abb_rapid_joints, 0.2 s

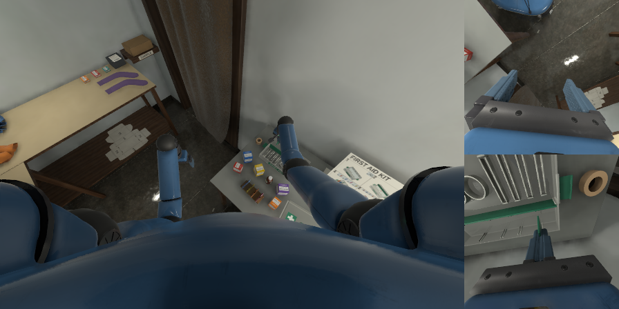R joints 8 32 47 -9 -68 39, 639 -331 91, 17 -17 -97, 71 71 0, 2. L joints 5 0 112 0 -110 -5, 435 246 196, 4 1 -100, 0 100 1, 94. Torso joints 831. Base. Camera 95 -2 938, 47 -1 -88, -3 -100 0
T_ROB_R: MoveAbsJ [8.4,31.7,47.2,-8.9,-67.8,39.2], vmax, fine, tool0;
T_ROB_R: g_MoveTo 2.2;
T_ROB_L: MoveAbsJ [4.8,0.4,111.8,-0.3,-110.0,-4.9], vmax, fine, tool0;
T_ROB_L: g_MoveTo 94.0;
Set_torso [831.3];
Set_base [0.0,0.0,0.0];

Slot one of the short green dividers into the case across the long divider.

T_ROB_R: MoveAbsJ [8.5,31.7,46.6,-8.8,-67.1,39.2], vmax, fine, tool0;
T_ROB_R: g_MoveTo 0.0;
Set_base [0.0,0.1,0.0];
